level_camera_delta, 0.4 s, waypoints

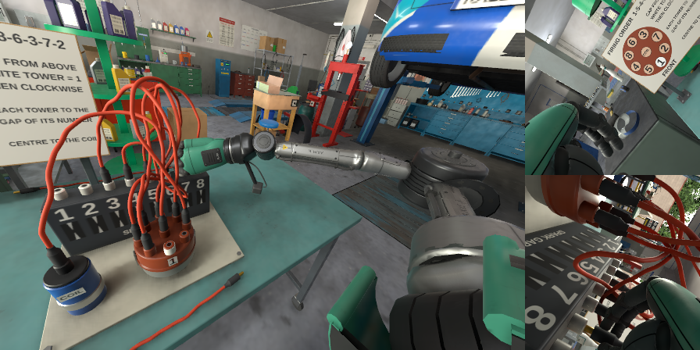R -174 234 405, -73 32 61, -63 5 -78, 10, tips 14 33 124, 23 58 125, 6 58 125, -10 43 56, -22 42 51. L -487 59 -171, -47 87 18, 43 40 -81, 24, tips 15 -27 124, 23 -66 125, 7 -67 125, -10 -41 66, -22 -39 60. Base. Head -41 22. Camera 1232, 8 52 85, 99 -15 0

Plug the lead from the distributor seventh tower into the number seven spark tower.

R500510502493500499490t504532485i498487495m499485492r500500500l501499501 L500500501500500500501t500500500i500501500m500499500r500500499l500500500
